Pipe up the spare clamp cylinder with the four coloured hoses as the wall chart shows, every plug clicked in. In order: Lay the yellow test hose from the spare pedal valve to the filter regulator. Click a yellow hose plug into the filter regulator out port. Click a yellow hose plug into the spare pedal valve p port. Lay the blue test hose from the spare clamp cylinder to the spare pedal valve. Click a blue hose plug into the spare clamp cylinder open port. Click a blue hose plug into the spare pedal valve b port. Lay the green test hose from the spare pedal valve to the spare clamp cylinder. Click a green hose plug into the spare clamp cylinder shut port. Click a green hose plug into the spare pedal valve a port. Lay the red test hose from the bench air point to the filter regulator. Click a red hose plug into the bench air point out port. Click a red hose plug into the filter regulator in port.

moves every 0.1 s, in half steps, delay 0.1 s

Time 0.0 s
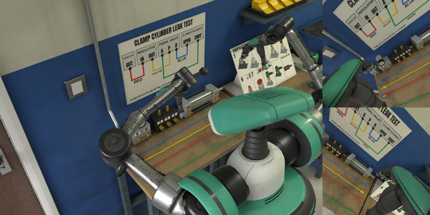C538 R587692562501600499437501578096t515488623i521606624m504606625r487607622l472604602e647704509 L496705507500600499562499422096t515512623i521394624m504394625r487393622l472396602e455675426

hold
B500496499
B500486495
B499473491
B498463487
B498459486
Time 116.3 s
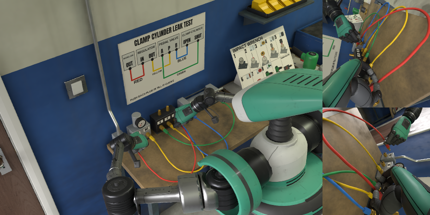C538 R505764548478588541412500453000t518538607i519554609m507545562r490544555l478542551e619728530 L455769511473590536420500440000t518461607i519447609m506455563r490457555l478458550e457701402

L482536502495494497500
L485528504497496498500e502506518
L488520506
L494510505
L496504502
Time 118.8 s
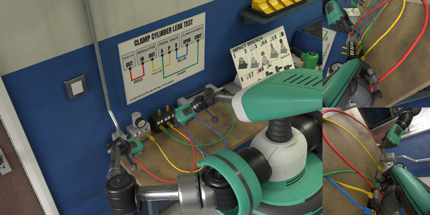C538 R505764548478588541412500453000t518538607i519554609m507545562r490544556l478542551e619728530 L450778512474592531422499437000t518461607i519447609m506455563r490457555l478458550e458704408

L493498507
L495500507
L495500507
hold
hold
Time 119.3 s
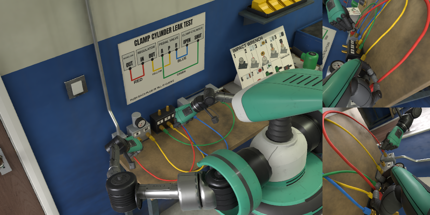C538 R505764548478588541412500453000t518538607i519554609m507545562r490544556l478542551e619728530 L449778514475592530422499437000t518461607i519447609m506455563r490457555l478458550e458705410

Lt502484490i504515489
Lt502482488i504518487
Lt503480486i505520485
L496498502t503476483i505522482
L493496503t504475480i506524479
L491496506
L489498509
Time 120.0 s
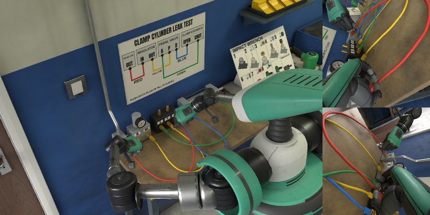C538 R506764548478588541412500453000t518538607i519554609m507545562r490544556l478542551e619728530 L449778514475592530422499437000t518461607i519447609m506455563r490457555l478458550e458705411

L489498512
L488498513
L490500515
L487498515
L486496517i506524480
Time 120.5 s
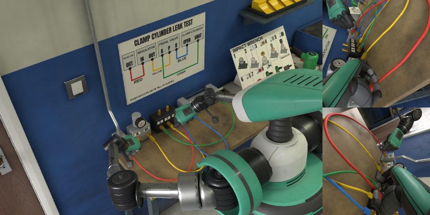C538 R506764547478588541412500453000t518538607i519554609m507545562r490544556l478542551e619728530 L447778516475592530422499437000t518461607i519447608m506455563r490457555l478458550e459706413

L484496518502498501500
L482496522
L481498523
L482498522
L478498524t503475482
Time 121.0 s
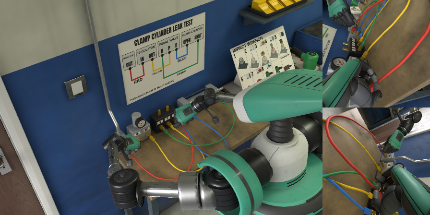C538 R506764547478588542412500453000t518538607i519554609m507545562r490544556l478542551e619728530 L446778517475592530422499437000t518461606i519447608m506455563r490457555l478458550e459707415

L475498529
L497504505500500500500i505523482
hold
Li505523481
hold
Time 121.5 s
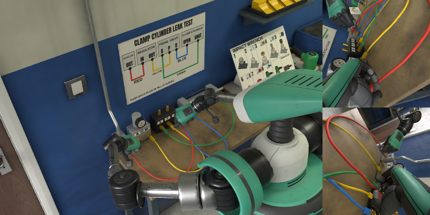C538 R506764547478588542412500453000t518538607i519554609m507545562r490544556l478542551e619728530 L447778517475592530422499438000t518461606i519447608m506455563r490457555l478458550e459707414

hold
hold
L498502503
L503502495
L507500490
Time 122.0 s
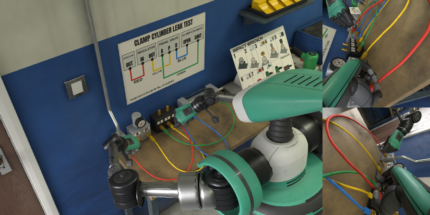C538 R506764547478588542412500453000t518538607i519554609m507545562r490544556l478542551e619728530 L447778517476592530422499438000t518461606i519447608m506455563r490457555l478458550e459707414

L510502490
L509502491t504475481
hold
hold
L505502496l500500501
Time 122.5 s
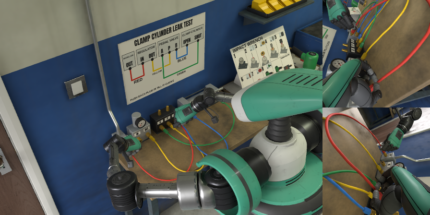C538 R505765548478588541412500453000t518538607i519554609m507545562r490544556l478542551e619728530 L448778516475592530422499438000t518461607i519447609m506455563r490457555l478458550e458706412

L504502498t502482487i504517486m500501503r500501502l501501502
L503502500t501496496i501502495m500502507r500503505l501501503
R500498497 L502502501t500507500i499491499m500501507r500503510l501502507
R487498488 L504498498t500509500i499490499l500501504
R471498479500498500500 L503494495t500509501i499491500m500500502
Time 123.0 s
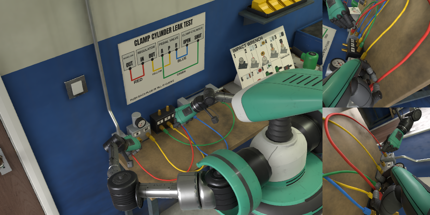C538 R505764548478588541412500453000t518538607i519554609m507545562r490544556l478542551e619728530 L448778516476592530422500438000t518464606i519442607m506457569r490460563l479460556e459707413

R458498470500496500500 L502484494i499496500m500500502l500500502
R450500464500494500500 L502478494t500501500i499500500m500500504
R443500459 L502464497t500499500i500501500
R438498456500496500500 L499454494e494474491
R437498455502494501500 L479456478l500501501
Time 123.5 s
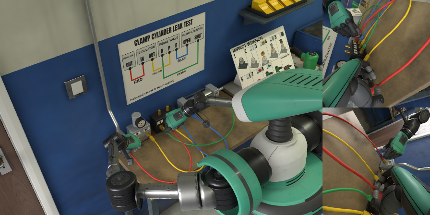C538 R493765539477588540413500450000t518538607i519554609m507545562r490544556l478542551e608729528 L448773515476592530422499438009t518470606i518436607m506457574r490460566l478460558e458705411

R438498453502494501500 L457468454500498500500
R441498455500494500500 L439480434502498501500
R441498458500496500500t502516490i504485489 L430484426503496502500
R446498462499496502500t502514492i503487491 L429490424505496503500
R450498464500496503500 L432492427505496503500l501500500e502492445
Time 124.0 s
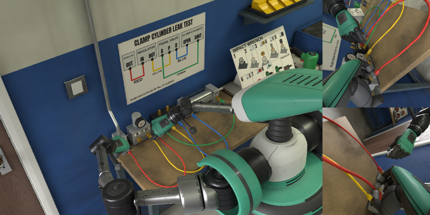C538 R478765528475588539416500446000t518538607i519554609m507545562r490544556l478542551e593728524 L435766502474591531423500436008t518470606i518436607m506457574r490460566l478461559e457701400

R456498469502496501500 L437494433505496503500
R461500472500496500500 L443496439505496503500
R467498477 L451500448503496502500
R472500480500498500500 L458500455502498504500
R477498484 L468500465500498503500
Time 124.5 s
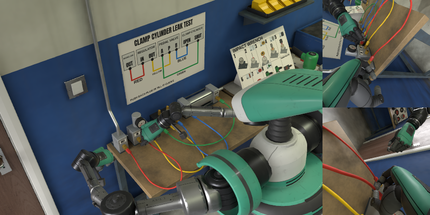C538 R467764521474589538417500444000t518538607i519554609m507545562r490544556l478542551e583727519 L421765486470589534425500434008t518470606i518437607m506457574r490460566l479461559e458701389

R482498487502498501500 L474500474502498501500
R490498490 L488500486
L495500494
hold
hold
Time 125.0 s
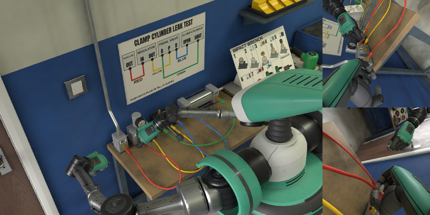C538 R464764519473588539418500443000t518538607i519554609m507545562r490544556l478542551e579726516 L416765482469589534426500433008t518470606i518437607m506457574r490460566l479461559e458701386

hold
hold
R507522507497500498500
R515542513493498495500
R517554517492498494500
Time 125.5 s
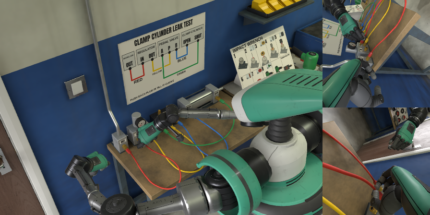C538 R465767519474589538418500443000t518538607i519554609m507545562r490544556l478542551e579727516 L416765482469589534426500433008t518470606i518437607m506457574r490460566l479461559e458701386

R512546518492498497500
R506538516495498497500
R502526514497498498500
R500512507
R500504503
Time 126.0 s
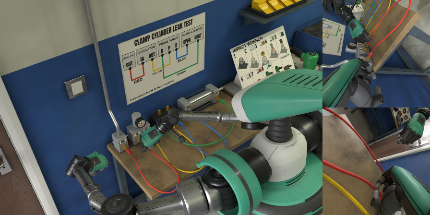C538 R467777523476591533419500441000t518538607i519554609m507545562r490544556l478542551e580729515 L416765482469589534426500433008t518470606i518437607m506457574r490460566l479461559e458701386

hold
hold
hold
hold
hold
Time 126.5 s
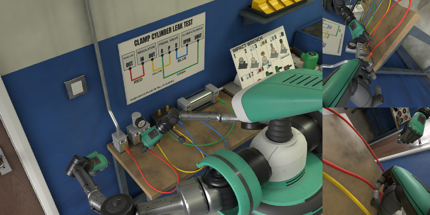C538 R467777523476591533419500441000t518538607i519554609m507545562r490544556l478542551e579729515 L416765482469589534426500433008t518470606i518437607m506457574r490460566l479461559e458701386

hold
hold
hold
R494498501
R490496500
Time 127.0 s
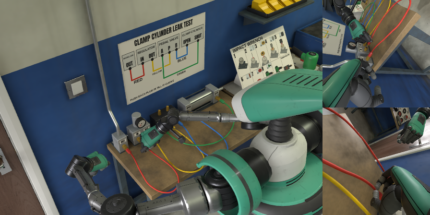C538 R467777523476591533419500441000t518538607i519554609m507545562r490544556l478542551e579729515 L416765482469589534426500433008t518470606i518437607m506457574r490460566l479461559e458701386

R490496503
R494498505
R496500509
R494498508
R496498509
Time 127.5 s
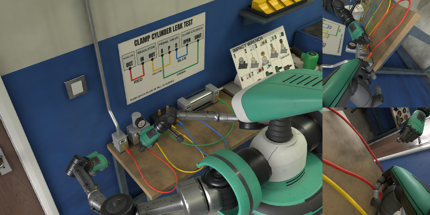C538 R465777525476591533419500441000t518538607i519554609m507545562r490544556l478542551e577728513 L416765482469589534426500433008t518470606i518437607m506457574r490460566l479461559e458701386

R497500508
R500500507
Rt502516490i504485489
Rt502518488i504482487
Rt503521486i505480485
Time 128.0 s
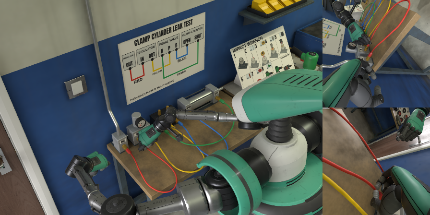C538 R464777525476591532419500441000t518538607i519554609m507545562r490544556l478542551e576728513 L416765482469589534426500433008t518470606i518437607m506457574r490460566l479461559e458701386

Rt503523484i505479483
R501502506t504526481i506476480
R500502510
R500504514t504525481
R497502515
R496500517e492486501
R493500517e489482502
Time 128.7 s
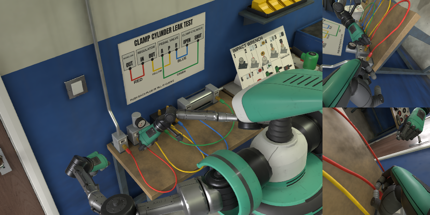C538 R464777527476591532419500441000t518539607i519554609m507545562r490544556l478542551e576727513 L416765481469589534426500433008t518470606i518437607m506457574r490460566l479461559e458701386

R493498520e489482502
R495500521e487486501
R493500524e488482499
R490502527e485480497
R489500529e482482497
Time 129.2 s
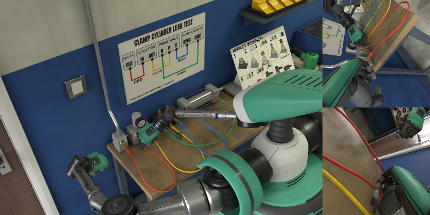C538 R464777528476592532420500440000t518539606i519554608m507545562r490544556l478542551e574724513 L417764481469589534426500433008t518470606i518437607m506457574r490460566l479461559e458701386

R490500527e483484496
R489500532e483482496
R488500538e480480493
R497504505500500500500e503504500
Rt503525483i505477482 L495506507
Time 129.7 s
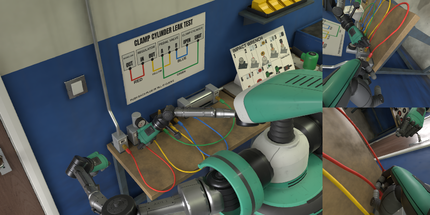C538 R463777529476592532420500440000t519539605i519554607m507545562r490544556l478542551e572721513 L417764481469588535426500433008t518470606i518437607m506457574r490460566l479461559e458701386

hold
hold
hold
hold
R500502503
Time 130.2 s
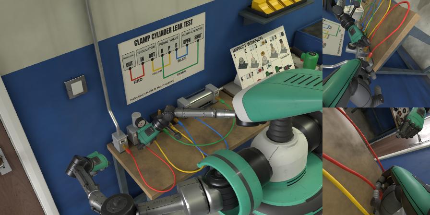C538 R463778528476592532420500440000t518539606i519554608m507545562r490544556l478542551e573722513 L417765481469589534426500433008t518470606i518437607m506457574r490460566l479461559e458701387

R503502495
R505502489
R506502485
R505502486
Rt504525481
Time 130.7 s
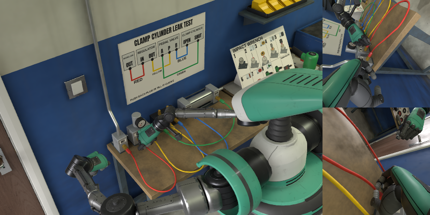C538 R464778527476592532420500440000t518539606i519554608m507545562r490544556l478542551e575723515 L416765482469589534426500433008t518470606i518437607m506457574r490460566l479461559e458701387

Ri506476480
hold
hold
R501502491t503523484i505479483m500499501r500499501l500500501 L504494498t499506500i499494500
R499502494t501510492i502491492m500499505r500498503l500500503 L505488496t499511501i499489500
R498500496t500495499i499507498m500499507r500499505l500499505 L508482496t498514502i498485502
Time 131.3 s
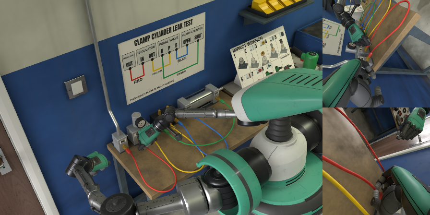C538 R464778527476592532420500440000t518539607i519554609m507545563r490543556l478542551e575723514 L417765482469589534426500433013t517473606i517433608m506456574r490460566l479461559e458701386

Rt499489501i497512499m500498508r500498506l501498504 L509482494t498511502
R500496493t499487502i496514500m499499507r500499504l500499503 L511482495t499506501i499495501
R503492495t500489502i498508501m499500505 L512482494500498500500
R504486498t500497499i500502500r500500502l500500502 L515482496
R504478498t500501499r500500502 L518484496500498500500
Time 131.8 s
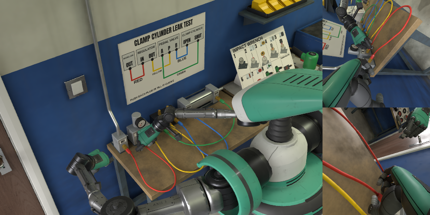C538 R464777526476592532420500440016t517525608i517568608m506543574r490541563l478540557e575723514 L419760480469589534426500432032t516486608i516421609m506456574r490460566l479461559e459699383

R502464497i500499500r500500502 L519484494500498500500
R506452499r500500502l501500501 L520484492500496500500
R531452505500502500500t500501500 L523484492500496500500
R564462514500506500500 L523484492500496500500
R590470518500510500500l500499501e594504558 L525486493500496500500
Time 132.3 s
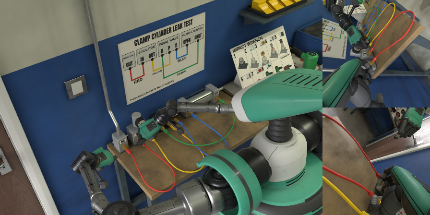C538 R468767527476592532419500441013t517527607i517567608m506543574r490541566l479540558e578721518 L424757479468589533428500430032t516486608i516421609m506456574r490460566l479461559e460697378

R604474520500514500500 L525488493500496500500
R610480522500518500500 L523490492
R610484522501520498500 L520490492500496500500
R610486522501520498500 L520492492500496500500
R610488522501520498500 L520492492500496500500
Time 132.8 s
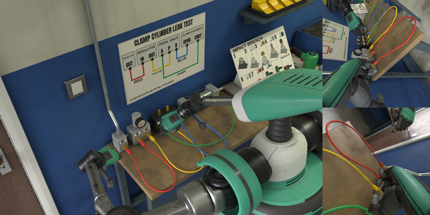C538 R494762532480591537412500453013t517527607i517567608m506543574r490541566l478539559e604723530 L430754477466589532431500428032t516486608i516421609m506456574r490460566l479461559e462696373

R610488522500522500500 L519494494
R610490522501522498500 L519494494500496500500
R611492523501524498500e604480498 L519494494
R610494525501524498500e605474491 L517494493500496500500
R610496522501524498500e605470484 L515494493
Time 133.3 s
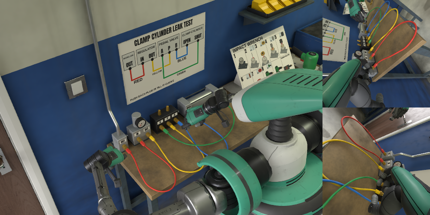C538 R522759538488590541404500471013t517527607i517567608m506543574r490541566l478539559e631721532 L434752476465589531433500426032t516486608i516421609m506456574r490460566l479461559e464695369

R609494524501524498500 L516496494500498500500
R610496522501524498500 L515498496498498499500
R609496524503524500500 L513498495500496500500
R609498524503526500500 L512496497
R607498522503526500500 L513498495500498500500
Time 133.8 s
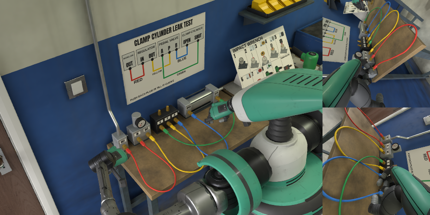C538 R549758544496589545400500491013t517527607i517567608m506543574r490541566l478539559e657711526 L438752474465589530435500424032t516486608i516421609m506456574r490460566l479461559e465695367

R599498519501522498500 L511498495
R589498520501520498500 L511498495500498500500
R576498518500518500500 L508498496
R563498515500516500500 L508498499500498500500
R549500511501512498500 L507498497
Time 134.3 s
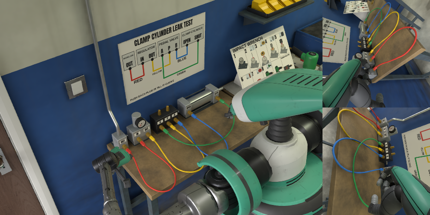C538 R572757549504589546400500510013t517527607i517567608m506543574r490541566l478539559e675696513 L441751473464589530436500423032t516486608i516421609m506456574r490460566l479461559e466694364

R537500507501508498500 L507498497
R520500502
R508500503500502500500
R500500500 L500500500500498500500
hold
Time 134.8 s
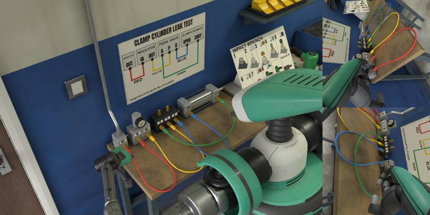C538 R579757550507589546401500515013t517527607i517567608m506543574r490541566l478539559e679689508 L442751473464589529436500423032t516486608i516421609m506456574r490460566l479461559e466694364

R500498500
hold
hold
hold
hold
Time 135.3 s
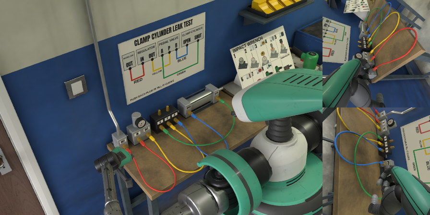C538 R579757550507589546401500515013t517527607i517567608m506543574r490541566l478539559e679689508 L442751473464589529437500422032t516486608i516421609m506456574r490460566l479461559e466694364

hold
hold
hold
hold
hold
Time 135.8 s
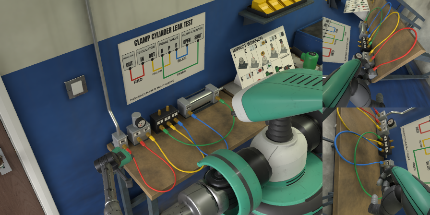C538 R579757550507589546401500515013t517527607i517567608m506543574r490541566l478539559e679689508 L442751473464589529437500422032t516486608i516421609m506456574r490460566l479461559e466694364

done
